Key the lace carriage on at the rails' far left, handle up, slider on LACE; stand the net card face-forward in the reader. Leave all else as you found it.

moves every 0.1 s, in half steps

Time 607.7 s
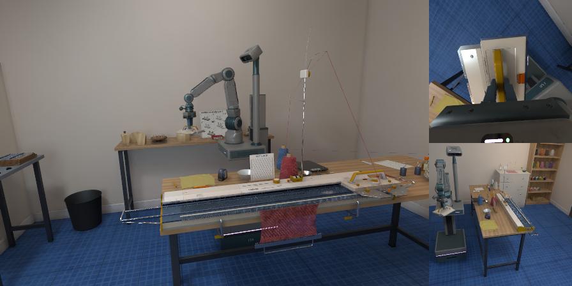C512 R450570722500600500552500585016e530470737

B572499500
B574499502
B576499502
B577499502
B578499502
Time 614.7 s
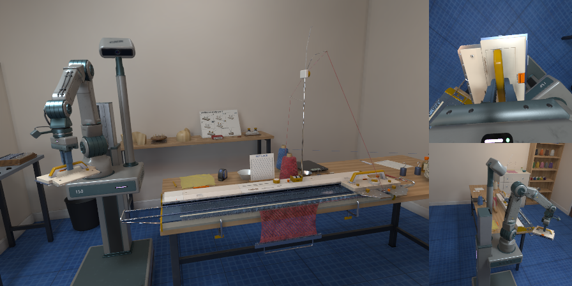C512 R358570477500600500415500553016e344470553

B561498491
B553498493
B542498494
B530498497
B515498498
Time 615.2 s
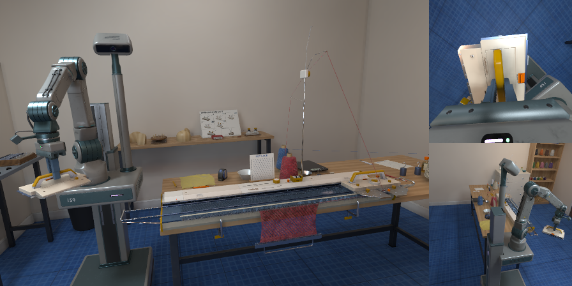C512 R361571450500600500416500555016e348470528

hold
hold
hold
hold
hold
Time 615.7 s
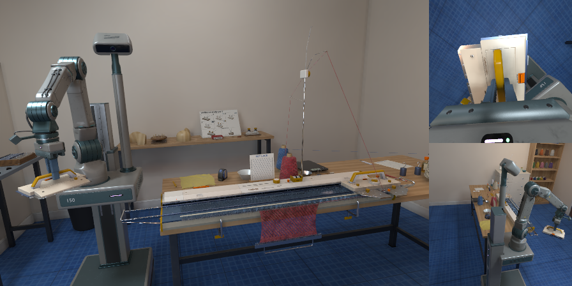C512 R361570451500600500416500555016e348470527

R499494502
hold
hold
R511498502500504500500 B500500500
R525502505500508500500
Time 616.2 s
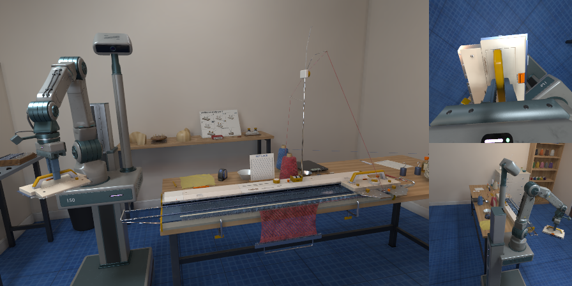C512 R362571451500600500417500556016e349470527

R549510508500514500500
R567518512500520500500
R590526513500526500500
R602530516500530500500
R609532515501532498500
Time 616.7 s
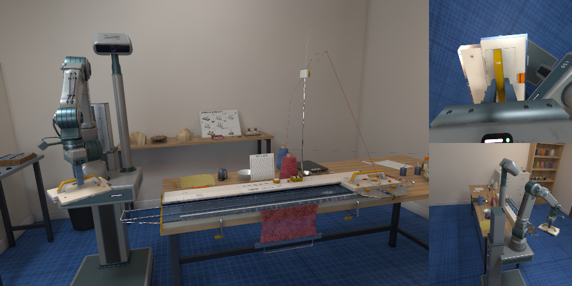C512 R380577454500600500430500571016e356470523

R611532516501532498500
R611532516501532498500
R610532518500532500500
R608532517500532500500
R611532516498534499500e579526491
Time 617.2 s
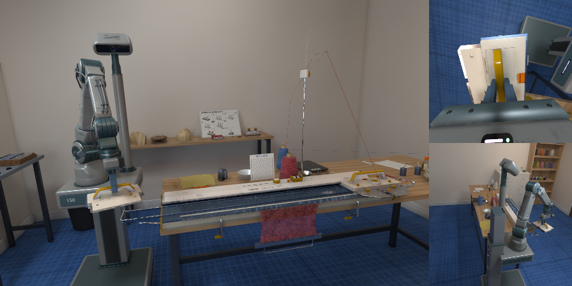C512 R411588459500600501456499590016e372475518

R609532515498534499500
R605532515500530500500
R590532513501526498500
R573532510501520498500
R549530508498514499500
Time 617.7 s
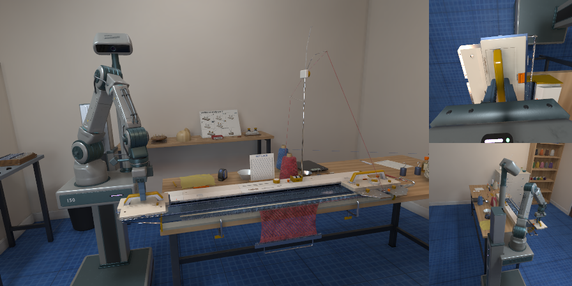C512 R435598462500600501479499598016e391483516

R527524505
R511514502500502500500
R503506499
R500500500
hold
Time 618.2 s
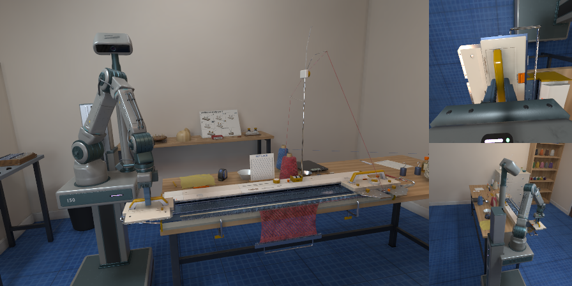C512 R437603463500600501481499598016e396486515

hold
hold
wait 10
R496498511
R490504524
R484510546
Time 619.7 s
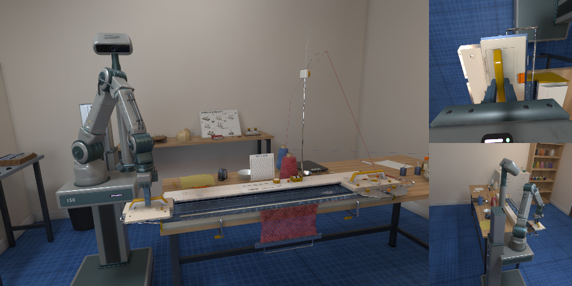C512 R436604466500600501481499598016e396485516

R481516556500502500500
R483522553
R487524539
R493520519
R498512508
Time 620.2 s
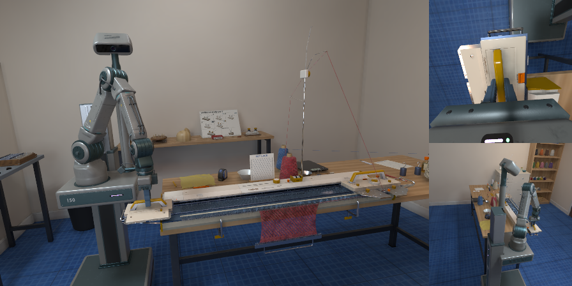C512 R433610476500600501482499598016e395484519

R500510500
R500510500
R497510501
R497508501
R496506500
